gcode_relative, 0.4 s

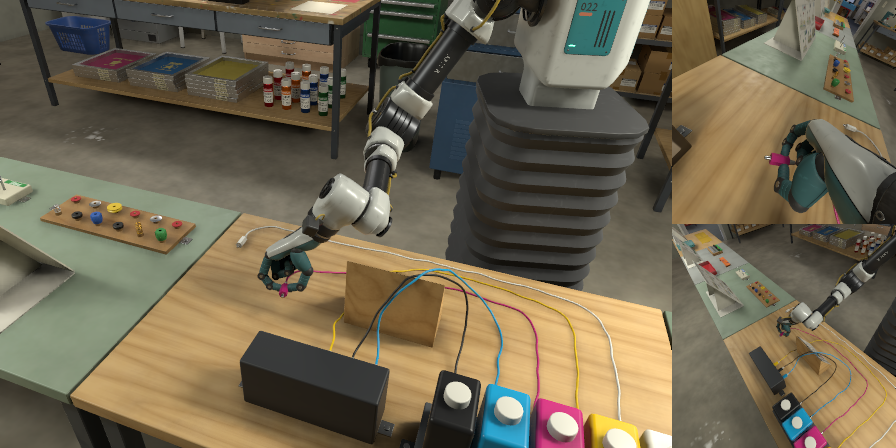R 387 -547 45, 31 3 -95, -24 -97 -10, 2, tips 16 35 106, 22 58 107, 7 45 61, -10 42 55, -22 42 50. Base. Camera 1098 -397 703, -82 -7 -56, -10 99 3

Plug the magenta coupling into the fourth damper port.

G91 G1 X80.0 Y40.2 Z1.3 A8.1 B-1.4 C-2.4 S0.0
M100 (thumb) 1.0 0.8 0.1
M100 (middle) 0.0 0.0 1.2
